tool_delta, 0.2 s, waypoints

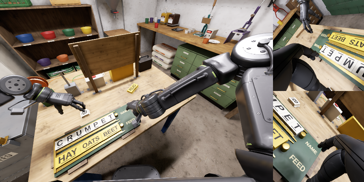R -15 440 246, 1 100 0, -65 1 76, 81, tips 13 -9 104, 20 88 105, 6 88 106, -8 34 55, -18 33 50. L -313 390 237, 1 100 0, -98 1 -21, 81, tips 13 11 103, 20 -89 104, 6 -90 105, -8 -34 55, -17 -33 50. Base. Camera 540, 0 72 69, 100 0 0

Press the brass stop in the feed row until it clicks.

R448459477501500461500t500498500i500501500m500501500r500500499l500500499 L500500500500500500500t500500500i500500500m500500500l500500500 B500500500
